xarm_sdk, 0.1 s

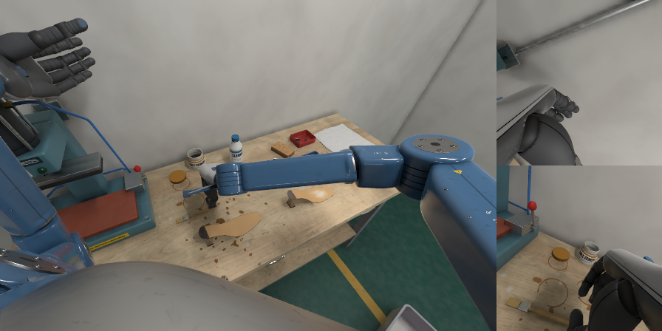R 521 323 95, -6 20 -98, 79 61 8, 13, tips 24 42 155, 25 90 157, 9 62 105, -14 57 93, -30 55 84. L 517 572 597, 90 -39 17, -43 -81 40, 136, tips 21 15 175, 30 -148 177, 6 -149 178, -18 -150 173, -40 -147 146. Camera 134 31 724, 67 22 -71, 32 -95 0
right.set_servo_cartesian([521.1, 322.7, 95.3, 175.5, -11.0, 128.8])
right.set_gripper_position(82)
right.move_thumb(24.1, 41.6, 154.5)
right.move_index(24.9, 90.4, 156.6)
right.move_middle(8.7, 61.8, 105.4)
right.move_ring(-13.7, 57.0, 93.5)
right.move_little(-29.9, 55.4, 84.3)
left.set_servo_cartesian([517.1, 571.9, 597.1, 66.8, -64.1, 87.7])
left.set_gripper_position(850)
left.move_thumb(21.3, 15.4, 175.3)
left.move_index(29.9, -148.4, 177.0)
left.move_middle(5.6, -149.0, 177.9)
left.move_ring(-17.8, -150.0, 172.6)
left.move_little(-39.9, -147.1, 145.8)

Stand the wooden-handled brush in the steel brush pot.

right.set_servo_cartesian([510.4, 336.3, 68.1, 177.8, -4.3, 132.8])
right.set_gripper_position(77)
right.move_thumb(24.3, 42.2, 154.4)
right.move_index(25.0, 89.6, 156.4)
right.move_middle(8.6, 61.9, 105.5)
right.move_ring(-13.8, 57.0, 93.3)
right.move_little(-29.6, 55.3, 84.3)
left.set_servo_cartesian([517.2, 571.9, 597.2, 66.6, -64.2, 87.8])
